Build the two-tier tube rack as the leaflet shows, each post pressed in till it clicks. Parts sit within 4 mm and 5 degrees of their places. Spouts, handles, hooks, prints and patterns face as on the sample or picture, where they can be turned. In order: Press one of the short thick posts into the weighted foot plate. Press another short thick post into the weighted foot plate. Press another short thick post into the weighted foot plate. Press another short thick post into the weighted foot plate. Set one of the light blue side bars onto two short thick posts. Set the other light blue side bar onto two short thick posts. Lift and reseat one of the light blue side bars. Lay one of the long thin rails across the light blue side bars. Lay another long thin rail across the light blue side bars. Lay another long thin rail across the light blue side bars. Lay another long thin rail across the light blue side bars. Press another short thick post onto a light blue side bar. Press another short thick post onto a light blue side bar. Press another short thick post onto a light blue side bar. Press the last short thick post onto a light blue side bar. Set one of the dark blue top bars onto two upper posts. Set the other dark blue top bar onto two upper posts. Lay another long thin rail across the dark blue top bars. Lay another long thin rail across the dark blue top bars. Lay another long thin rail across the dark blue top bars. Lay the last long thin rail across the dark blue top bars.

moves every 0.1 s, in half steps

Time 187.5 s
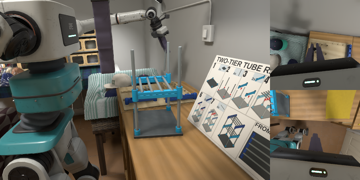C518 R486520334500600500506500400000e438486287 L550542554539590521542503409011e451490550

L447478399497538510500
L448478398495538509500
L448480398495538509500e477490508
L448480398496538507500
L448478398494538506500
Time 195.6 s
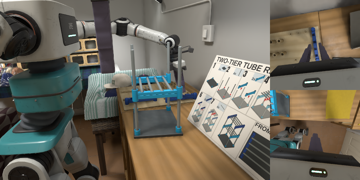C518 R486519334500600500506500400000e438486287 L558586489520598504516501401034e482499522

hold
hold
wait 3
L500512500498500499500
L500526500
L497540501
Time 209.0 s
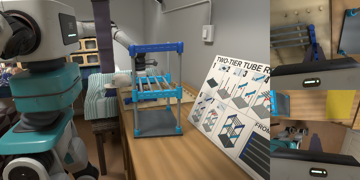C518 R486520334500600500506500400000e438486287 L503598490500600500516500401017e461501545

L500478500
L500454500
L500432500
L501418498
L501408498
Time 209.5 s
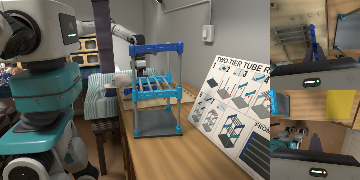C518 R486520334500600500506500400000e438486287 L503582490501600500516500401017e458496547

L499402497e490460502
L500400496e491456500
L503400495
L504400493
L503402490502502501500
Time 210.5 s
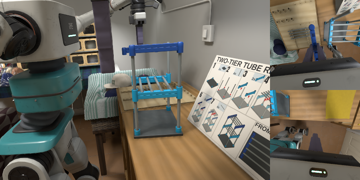C518 R486519334500600500506500400000e438486287 L505530484501600500514500401017e458475542

L518414458500506500500e529454454
L526432439500508500500e540458442
L530452423500510500500e547464432
L532470418500512500500e547470428
L530484423500510500500
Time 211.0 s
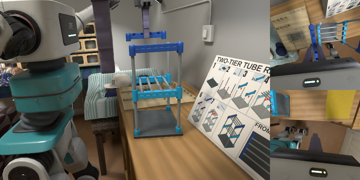C518 R486520334500600500506500400000e438486287 L513513465500600501505501400017e469464525

L523502444500506500500
L512514468499504497500
L507510488
L502502496
hold
hold
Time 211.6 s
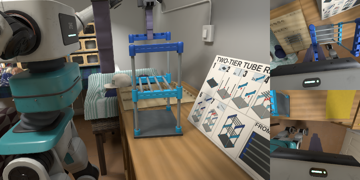C518 R486520334500600500506500400000e438486287 L515514458501600500502500400017e473463519

L500504500499500502500
L500510500
L500514500499502502500
L500518500
L500520500
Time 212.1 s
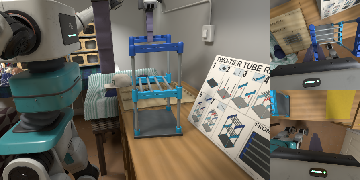C518 R486520334500600500506500400000e438486287 L515517458500600500501500400017e474465519

L498522499
L500520500
hold
hold
hold
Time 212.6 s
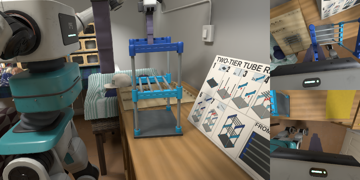C518 R485520334500600500506500400000e438486287 L515519458501600500501500400017e474466520

hold
hold
hold
hold
L499516502
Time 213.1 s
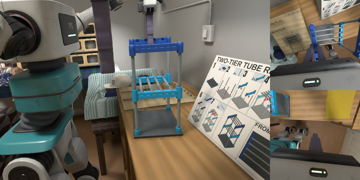C518 R485520334500600500506500400000e438486287 L515519458501600500501500400017e474466520

L499526502
L499526502
hold
hold
L500508500
L500502500502500501513
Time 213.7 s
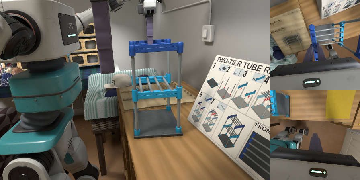C518 R485520334500600500506500400000e438486287 L515521458500600499501499400017e474467520

hold
hold
hold
hold
hold
L500476500500500500497
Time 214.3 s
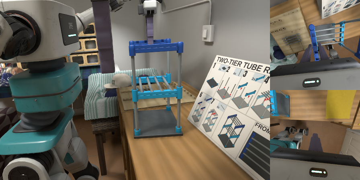C518 R486519334500600500506500400000e438486287 L515522458500600500501500400030e475467520

L499450502500498500500e491476491
L497428510500492500500e485466490
L497424523500482500500e480466496
L490462553500460500500
L484514582502438501494
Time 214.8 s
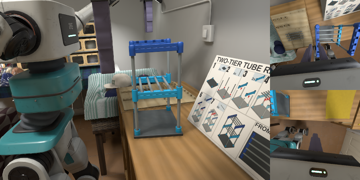C518 R486520334500600500506500400000e438486287 L515506462500600500512500401027e470460521

L482550593502430501500
L484562589500430500500
L483566584500434500500e451532567
L483568584500434500500
L484570582502436501500
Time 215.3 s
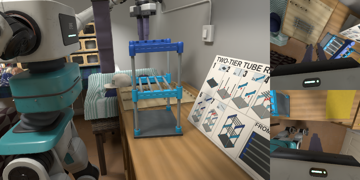C518 R486519334500600500506500400000e438486287 L509523488500600500574500432021e457469540

L485572580502438501494
L486576574500440500500
L486580569500444500500
L487586563500450500500e459538530
L489590560502456501500
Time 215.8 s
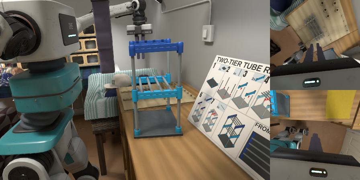C518 R486519334500600500506500400000e438486287 L505545508499600500598500481015e445481552

L491594552502462501500
L493598544500466500500
L493602535501472498500
L494602528501478498500
L496600520501484498500e498520504
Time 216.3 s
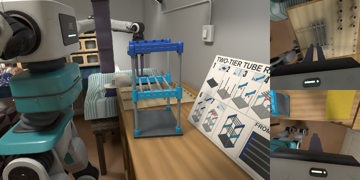C518 R486519334500600500506500400000e438486287 L503572519499600500599501511015e439492556

L498596512500490500500
L499574506500496500500
L501550503
L502524501
L500508500
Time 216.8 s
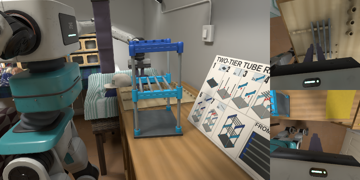C518 R486520334500600500506500400000e438486287 L503589521499600500599501516015e442495555

hold
hold
L500510500499498497500
L499522502
L497530501e499516502
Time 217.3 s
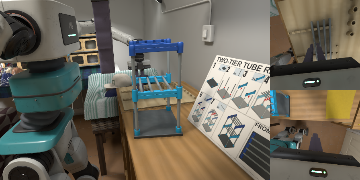C518 R486520334500600500506500400000e438486287 L503592521500600500599500516015e442496555

L500530500
L500528500
L500524500
L500514500
hold
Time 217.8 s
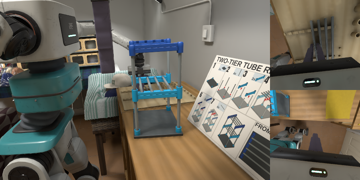C518 R486519334500600500506500400000e438486287 L503599521500600500599500516015e443499555

hold
L500500500500500500485
hold
hold
hold
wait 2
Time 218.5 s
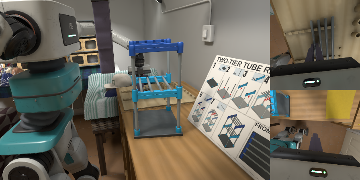C518 R486520334500600500506500400000e438486287 L503599521500600500599500516008e443499555

L500478500
L500452500
L500424500
L501406498
L502396496
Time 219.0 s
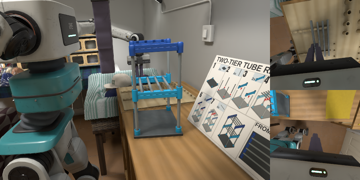C518 R486520334500600500506500400000e438486287 L503583521501600500599499516008e439496556

L501394494
L502394492500500500500e494472499
L502394488
L505394482
L507396479500502500500
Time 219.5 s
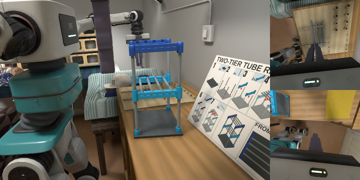C518 R486520334500600500506500400000e438486287 L504551518502600500599499516008e437489556

L510398473
L511400467501502498500
L514404457e530452477
L517410448499502497500e533446472
L519416438500502496500
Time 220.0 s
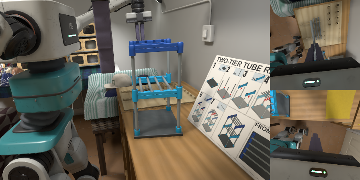C518 R486519334500600500506500400000e438486287 L507525506504600500599496514008e445477550

L521424430500504496500
L524436420500504496500
L526446412499504493500
L527460406499504493500e543456444
L530472401499504493500e544460439
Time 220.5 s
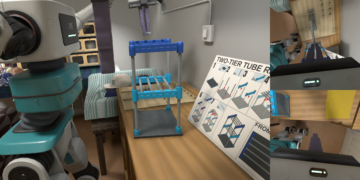C518 R486520334500600500506500400000e438486287 L513510486508600500599492511008e457465537

L531484399499506493500e545468436
L532490397499506493500e545474433
L532492397500504491500e543476428
L531492399500504491500e540478424
L532492397499506493500e536482419
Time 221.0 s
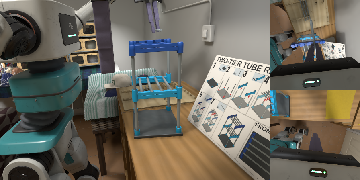C518 R486519334500600500506500400000e438486287 L523507455515599501599485506008e470457517

L531496399499506493500
L529508402499504493500
L525520414499504493500
L518530444
L510534473499502497500
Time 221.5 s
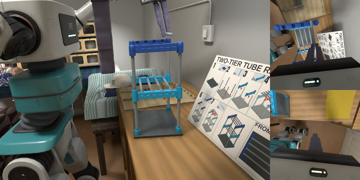C518 R486520334500600500506500400000e438486287 L529510434520598501598480502008e478456498

L504522493
L500508500
hold
hold
L501506503
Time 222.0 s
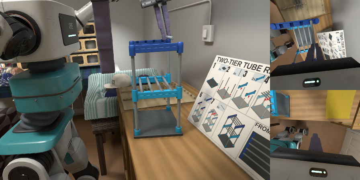C518 R486520334500600500506500400000e438486287 L529513433520598500598480502008e479457497

L501512503
L501516503
L500516500
L500516500
L500514500
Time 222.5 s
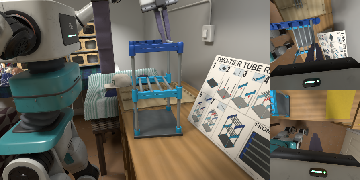C518 R486519334500600500506500400000e438486287 L530517433520598500598480502008e479459498

hold
hold
hold
L500512500
L500518500
hold
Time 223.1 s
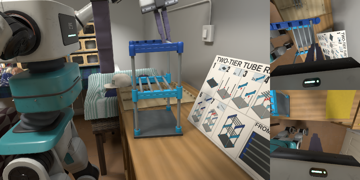C518 R485519334500600500506500400000e438486287 L530518433521598500598479502008e479459499

hold
hold
L499524502499500502500
L499528502
L499528502
hold
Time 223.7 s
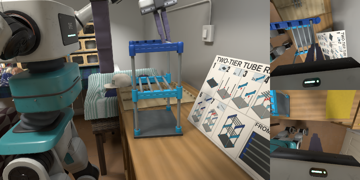C518 R485519334500600500506500400000e438486287 L530518433522597499597478502008e479459500

hold
hold
L499516502
L499510502
L499506502
L499502502503500504514
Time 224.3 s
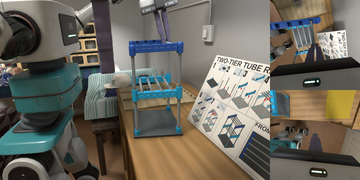C518 R486520334500600500506500400000e438486287 L530519433521598499598479502008e479460500

hold
hold
hold
L502500501501500498500
hold
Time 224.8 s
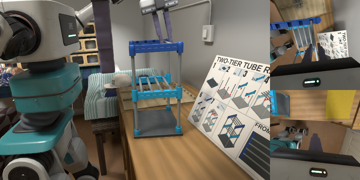C518 R486519334500600500506500400000e438486287 L529519433520598499598480502022e480460499

hold
hold
L500478500500500500497
L499454502500500500497
L497432510
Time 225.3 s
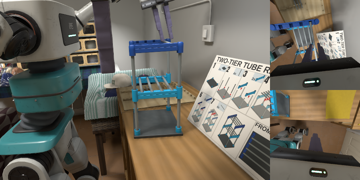C518 R486519334500600500506500400000e438486287 L529512434521598499598479502020e479458499

L494424524501500503500e479470500
L486446556500498504500e476480533
L480480584499496506500e474498566
L479508600499496506500e475512582
L478524601501494507496e474520583
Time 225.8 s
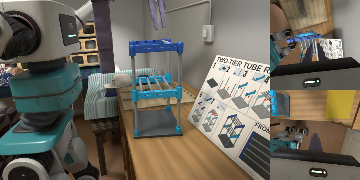C518 R486519334500600500506500400000e438486287 L525504453517599499599483505015e472455511

L477532599501494507500e472524578
L478532597500496509500
L478532597500496509500
L478534597501494507500
L479538595501496507500
